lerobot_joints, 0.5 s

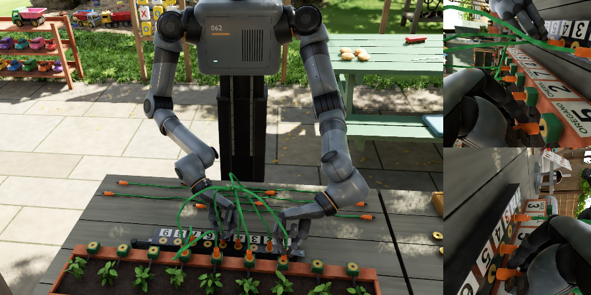R joints 11 18 -38 92 31 -30 -69, 592 -20 65, 73 2 -68, 4 100 8, 3, tips 16 37 123, 25 60 125, 6 53 124, -14 42 57. L joints 34 19 -5 67 75 -69 -118, 699 152 143, 64 -27 -72, 27 96 -12, 2, tips 16 -35 124, 24 -57 126, 6 -50 125, -14 -43 56. Torso joints 754. Base. Camera 1343 85 879, -82 -10 -56, -10 99 -4
{"right_j1.pos": 11.1, "right_j2.pos": 18.1, "right_j3.pos": -37.9, "right_j4.pos": 91.9, "right_j5.pos": 31.5, "right_j6.pos": -29.8, "right_j7.pos": -69.0, "right_grip.pos": 3, "right_thumb_x.pos": 16.2, "right_thumb_y.pos": 36.6, "right_thumb_z.pos": 123.2, "right_index_x.pos": 24.6, "right_index_y.pos": 59.6, "right_index_z.pos": 124.9, "right_middle_x.pos": 5.6, "right_middle_y.pos": 52.5, "right_middle_z.pos": 123.6, "right_ring_x.pos": -13.5, "right_ring_y.pos": 42.3, "right_ring_z.pos": 56.8, "left_j1.pos": 33.7, "left_j2.pos": 19.3, "left_j3.pos": -5.4, "left_j4.pos": 66.6, "left_j5.pos": 74.8, "left_j6.pos": -68.9, "left_j7.pos": -118.2, "left_grip.pos": 2, "left_thumb_x.pos": 15.6, "left_thumb_y.pos": -34.7, "left_thumb_z.pos": 124.1, "left_index_x.pos": 24.4, "left_index_y.pos": -57.5, "left_index_z.pos": 125.6, "left_middle_x.pos": 5.6, "left_middle_y.pos": -49.6, "left_middle_z.pos": 124.9, "left_ring_x.pos": -13.6, "left_ring_y.pos": -43.0, "left_ring_z.pos": 56.0, "t1.pos": 754.4, "forward.pos": 0.0, "left.pos": 0.0, "turn_left.pos": 0.0}

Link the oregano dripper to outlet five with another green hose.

{"right_j1.pos": 13.1, "right_j2.pos": 18.7, "right_j3.pos": -38.6, "right_j4.pos": 88.5, "right_j5.pos": 35.5, "right_j6.pos": -28.8, "right_j7.pos": -69.9, "right_grip.pos": 0, "right_thumb_x.pos": 23.2, "right_thumb_y.pos": 77.1, "right_thumb_z.pos": 99.6, "right_index_x.pos": 22.6, "right_index_y.pos": 36.1, "right_index_z.pos": 114.4, "right_middle_x.pos": 5.6, "right_middle_y.pos": 34.0, "right_middle_z.pos": 112.1, "right_ring_x.pos": -13.3, "right_ring_y.pos": 41.5, "right_ring_z.pos": 57.1, "left_j1.pos": 36.8, "left_j2.pos": 18.9, "left_j3.pos": -5.8, "left_j4.pos": 59.8, "left_j5.pos": 75.4, "left_j6.pos": -68.9, "left_j7.pos": -120.2, "left_grip.pos": 0, "left_thumb_x.pos": 23.3, "left_thumb_y.pos": -80.2, "left_thumb_z.pos": 98.0, "left_index_x.pos": 22.4, "left_index_y.pos": -31.3, "left_index_z.pos": 113.2, "left_middle_x.pos": 5.6, "left_middle_y.pos": -28.0, "left_middle_z.pos": 110.5, "left_ring_x.pos": -13.6, "left_ring_y.pos": -43.0, "left_ring_z.pos": 57.0, "t1.pos": 753.9, "forward.pos": 0.0, "left.pos": 0.0, "turn_left.pos": 0.0}
